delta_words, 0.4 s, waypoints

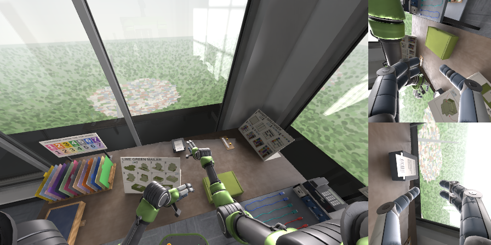R 35 815 593, -44 32 84, -15 -95 29, 40, tips 0 -29 146, 12 28 147, -12 27 146. L 19 714 222, 74 56 37, -51 83 -24, 39, tips 0 29 146, 12 -28 147, -12 -28 146. Base. Camera 1031, 0 69 73, 100 0 0

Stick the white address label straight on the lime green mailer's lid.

R left 4 down 1 away 2 tipaway 0t500500500i500500500m500500500 L left 4 away 2 tipright 1 close 1t500500501i500500499m500500500 B500500500
